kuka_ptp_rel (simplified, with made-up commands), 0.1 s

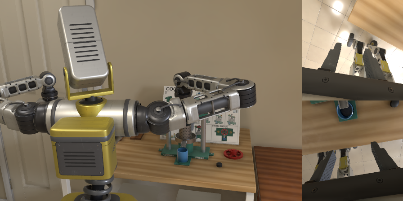R joints 131 74 -123 126 -77 89 -125, 338 -300 206, 0 0 -100, -12 -99 0, 70. L joints 104 72 -90 128 102 -97 -118, 331 270 217, 0 0 -100, 9 -100 1, 44. Torso joints 462. Base. Camera -911 -293 720, 95 10 -30, 9 -100 -3

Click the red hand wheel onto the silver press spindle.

R: PTP_REL {A1 -0.86, A2 2.55, A3 -0.12, A4 -3.07, A5 -1.86, A6 0.74, A7 -3.27}
R: GRIP(47.0)
